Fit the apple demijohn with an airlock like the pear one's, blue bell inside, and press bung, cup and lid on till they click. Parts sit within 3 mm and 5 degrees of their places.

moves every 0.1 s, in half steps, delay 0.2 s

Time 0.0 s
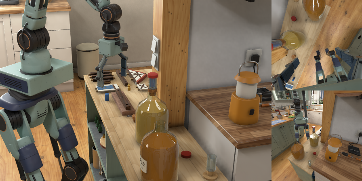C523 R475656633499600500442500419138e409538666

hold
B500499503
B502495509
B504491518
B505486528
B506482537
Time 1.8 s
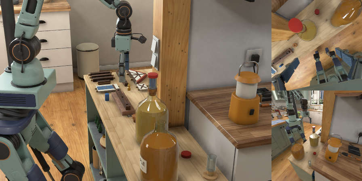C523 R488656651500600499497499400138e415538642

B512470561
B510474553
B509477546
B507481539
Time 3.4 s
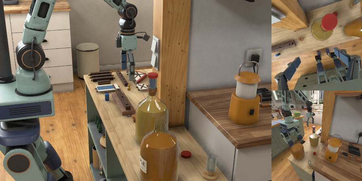C523 R491662668500600499524499403124e427540634

R514576575501528486470
R514580575500532484500
R516578574501532481500
R517580571501532481500
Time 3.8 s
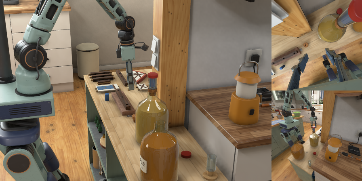C523 R494682686511599497502497400073e438549651

R514584566502530483500
R512590558501526486500
R511590544502522487500
R508586527501514490500
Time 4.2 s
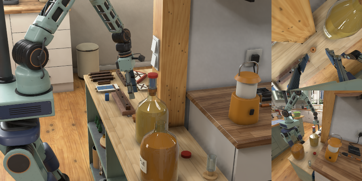C523 R497700700521598494480498402073e440562673

R504576511
R501556502
R500538500
R500522500
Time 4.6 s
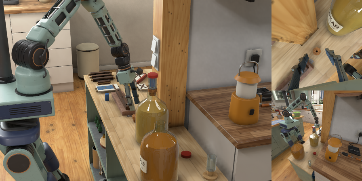C523 R498717704525597493473500404074e441574684

R500510500
R500504500
R500502500
hold
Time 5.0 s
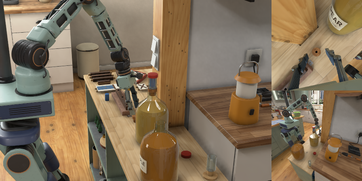C523 R498720704525597493474500404074e442577686

hold
R505512502
R508522502500502500500
R505528502
R503526501
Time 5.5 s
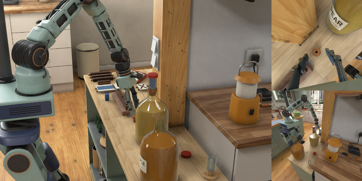C523 R499722704525597493473500404073e443579687

R500520500
R500512500
R500506500
hold
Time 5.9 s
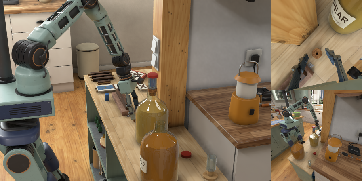C523 R499727704525597493473500404074e444583688

hold
R500500500500500500460
R500500500500500500460
R500500500500500500460
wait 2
R500500500500500500460
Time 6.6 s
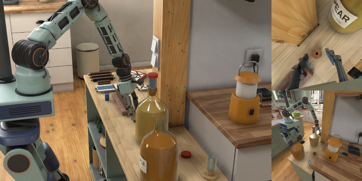C523 R499727704525597493473500404072e444583689

R500500500500500500460
R500500500500500500460
R500500500500500500490
R500500500500500500490
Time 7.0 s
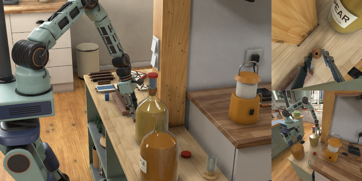C523 R499727704525597493473500404041e444583689

R500500500500500500490
hold
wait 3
R499472498
R497440495
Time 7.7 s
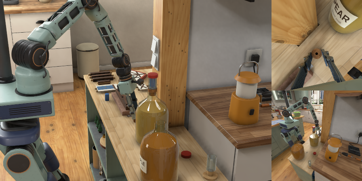C523 R499727704525597493473500404040e444583689

R493416488
R491406475
R486404462
R483402452
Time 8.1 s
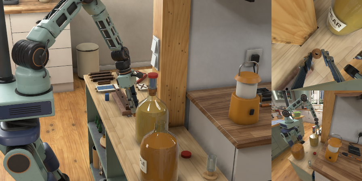C523 R498713703525597494473501404040e439569681

R480408445
R482414439
R485418433
R488420426
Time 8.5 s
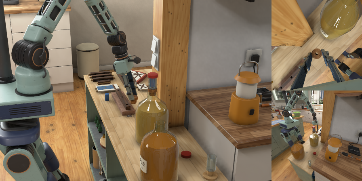C523 R494692691525597494473501404040e431552666

R493426419
R499432416
R506436412
R509442410
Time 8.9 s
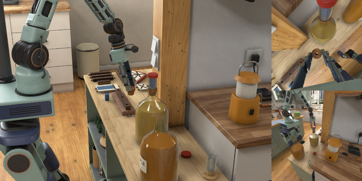C523 R492675675525597494473501404040e422541648

R514448407
R521452403
R525458401
R527462400
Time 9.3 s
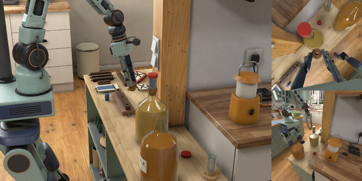C523 R495662655525597494473501404040e415537635

R528464399
R531468400
R534470401
R534472401
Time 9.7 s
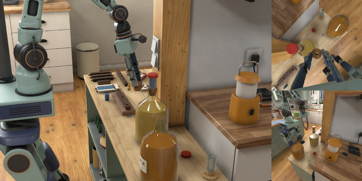C523 R501654632525597494473501404040e413536628

R536474400
R536478400
R537480399
R537484402
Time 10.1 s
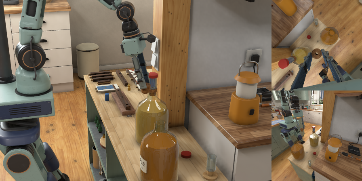C523 R509648610524597494473501404040e418537626

R535492407
R531504416
R525522438
R517536461
